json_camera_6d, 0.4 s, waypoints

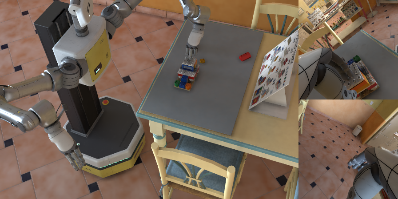R -310 226 1548, 7 62 78, 64 57 -51, 104, tips 9 -10 133, 25 112 135, 7 113 135, -11 113 131. L 233 -250 2080, 7 63 77, 39 -73 56, 31, tips 15 -27 134, 25 -74 135, 6 -74 135, -11 -43 71. Base. Camera 1608, -7 -62 -78
{"right": {"position": [-0.310, 0.226, 1.548], "rotation": [0.763, -0.536, 0.360, 0.642, 0.569, -0.514], "gripper": 0.104, "thumb": [0.009, -0.010, 0.133], "index": [0.025, 0.112, 0.135], "middle": [0.007, 0.113, 0.135], "ring": [-0.011, 0.113, 0.131]}, "left": {"position": [0.233, -0.250, 2.080], "rotation": [-0.919, -0.260, 0.297, 0.388, -0.731, 0.561], "gripper": 0.031, "thumb": [0.015, -0.027, 0.134], "index": [0.025, -0.074, 0.135], "middle": [0.006, -0.074, 0.135], "ring": [-0.011, -0.043, 0.071]}, "base": [0.000, 0.000, 0.000]}

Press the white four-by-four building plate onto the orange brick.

{"right": {"position": [-0.310, 0.227, 1.548], "rotation": [0.763, -0.536, 0.360, 0.642, 0.568, -0.515], "gripper": 0.104, "thumb": [0.009, -0.010, 0.133], "index": [0.025, 0.112, 0.135], "middle": [0.007, 0.113, 0.135], "ring": [-0.011, 0.113, 0.131]}, "left": {"position": [0.233, -0.240, 2.092], "rotation": [-0.919, -0.260, 0.297, 0.388, -0.732, 0.560], "gripper": 0.033, "thumb": [0.014, -0.026, 0.134], "index": [0.026, -0.076, 0.136], "middle": [0.006, -0.075, 0.136], "ring": [-0.011, -0.043, 0.072]}, "base": [0.000, 0.000, 0.000]}
